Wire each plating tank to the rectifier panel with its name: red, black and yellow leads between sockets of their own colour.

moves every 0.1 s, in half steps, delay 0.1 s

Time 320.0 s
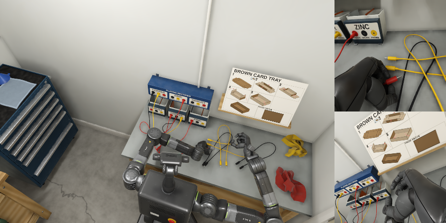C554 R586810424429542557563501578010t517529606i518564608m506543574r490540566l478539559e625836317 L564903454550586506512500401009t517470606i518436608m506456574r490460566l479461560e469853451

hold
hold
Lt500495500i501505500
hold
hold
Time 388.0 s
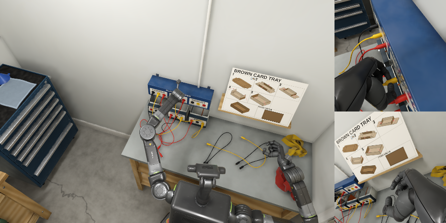C554 R627810411428542556561501579010t517529606i518564608m506543574r490540566l478539559e669836304 L509845519549582530586459470001t517465606i518444608m506454562r489456555l477457550e463813434

L506500519t504481490i504518487m500501501
L505500517t505479488i505519485
L505500517t505477486i505521483
Lt504477486i505521484
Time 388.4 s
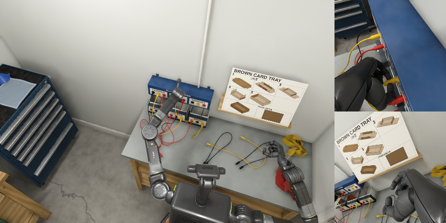C554 R627810410428542556561500579010t517529606i518564608m506543574r490540566l478539559e669836304 L509845520549582530587459470000t516465606i518443608m506455562r490456556l478458551e466814435

hold
hold
hold
hold
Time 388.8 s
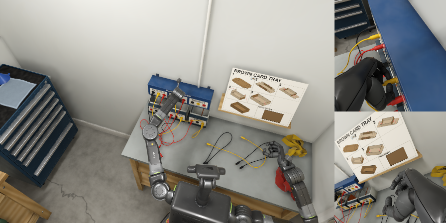C554 R627810410428542556561500579010t517529606i518564608m506543574r490540566l478539559e669836304 L509845521549582530587459471000t514464605i518443608m506455563r490456556l478458551e467814435

L502502509
L501502504
L500502500
L499502496
Le495496497
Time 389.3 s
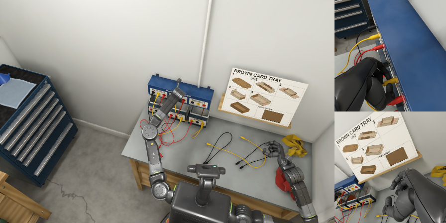C554 R627810410428542556561500579010t517529606i518564608m506543574r490540566l478539559e669836304 L509845521549582530587460470000t515464605i518443608m506455563r490456556l478458551e466814435

hold
hold
hold
hold
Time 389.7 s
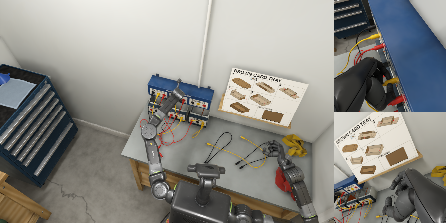C554 R627810411428542556561501579010t517529606i518564608m506543574r490540566l478539559e669836304 L509845520549582530586460470000t516464605i518443608m506455563r490456556l478458551e465813434

Lt502488494i502512493
Lt499500500i500501500
Lt500501500i499500500
Lt499502500i495499499
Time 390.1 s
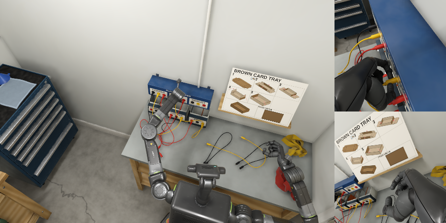C554 R627810411428542556561501579010t517529606i518564608m506543574r490540566l478539559e669836304 L509845520549582530586459470002t516465606i522442609m506455563r490456556l478458551e465813434

Lt500502500i499499499
Lt500503500i499498499
Lt501506500i499493499m500501504r500502503l501502502
Lt501506501i498493499m500501506r500501503l500501503
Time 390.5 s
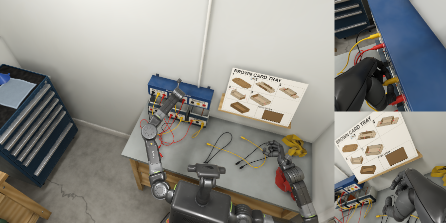C554 R627810411428542556561501579010t517529606i518564608m506543574r490540566l478539559e669836304 L510846520549582530586459470005t515468606i518440608m506455563r490456556l478458551e465813434

Lt501503501i499496500m500500506r500502506l501502506
Lt501499501m500500506r500501503l500500504
L495494497t501498500i500501500m500500506l500500502
L492488494r500500502l500500502
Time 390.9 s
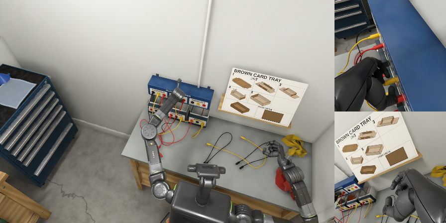C554 R627810411428542556561501579010t517529606i518564608m506543574r490540566l478539559e669836304 L510846520549582530586460470011t517472607i517435608m506456570r490459562l478460556e465813434

L486478488
L480472480r500500502
L478470463r500500502l501500501
L476474441l501500501e442482471
